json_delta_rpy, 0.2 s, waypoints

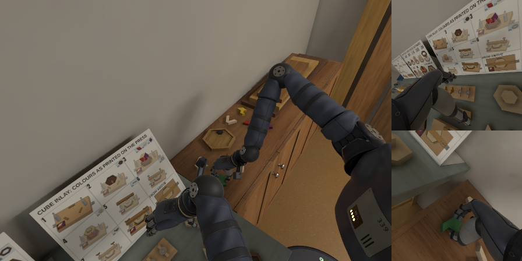R 476 -306 840, 0 0 -100, 95 -32 0, 27, tips 15 26 124, 23 69 125, 6 68 125, -10 40 62, -21 39 56. L 611 7 1055, 0 0 -100, -100 0 0, 96, tips 15 12 123, 21 -106 124, 4 -106 125, -13 -107 122, -28 -104 102. Camera 472 272 1651, 13 -74 -66, -99 -10 -8

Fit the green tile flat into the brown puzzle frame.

{"right": {"position": {"x": 1.2, "y": -6.4, "z": 36.2}, "grip": 0.13, "thumb": {"thumb_x": 1.7, "thumb_y": 17.4, "thumb_z": -4.7}, "index": {"index_x": -1.0, "index_y": -9.7, "index_z": -2.0}, "middle": {"middle_x": -0.2, "middle_y": -8.8, "middle_z": -2.9}, "ring": {"ring_x": -1.0, "ring_y": -0.1, "ring_z": -4.4}, "little": {"little_x": -0.3, "little_y": 1.0, "little_z": -3.3}}, "left": {"position": {"x": -0.2, "y": -0.2, "z": 0.4}, "rotation": {"roll": 0.0, "pitch": 0.0, "yaw": 0.1}}}
